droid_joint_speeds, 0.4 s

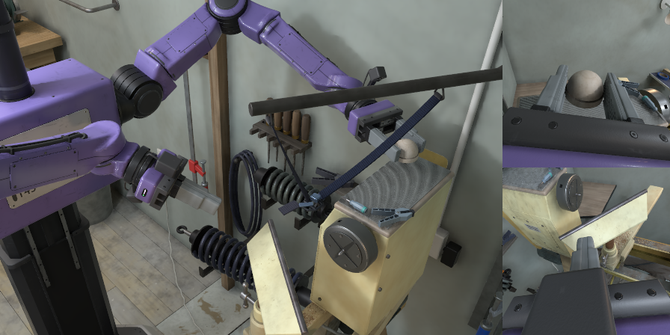R joints 120 14 78 120 22 76 -103, 461 132 1204, 79 46 -41, 50 -87 0, 0. L joints 169 58 -12 95 80 -32 51, 634 465 1244, 94 -32 -9, -33 -94 -5, 49. Torso joints 823. Camera 946 -262 1739, -57 57 -59, 71 70 0

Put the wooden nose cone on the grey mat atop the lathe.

[0.00, 0.00, 0.00, 0.01, -0.01, 0.00, 0.00, 1.00, -0.15, 0.21, 0.06, 0.02, 0.27, -0.01, -0.42, 0.58, 0.001]
